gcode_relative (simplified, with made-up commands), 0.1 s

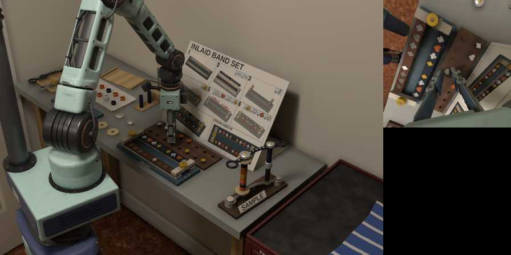R 423 170 47, 0 0 -100, 58 81 0, 25. Base. Camera -340 -1125 1093, 45 69 -56, 84 -54 0

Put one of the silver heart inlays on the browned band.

G91 G1 X0.2 Y0.0 Z-2.9
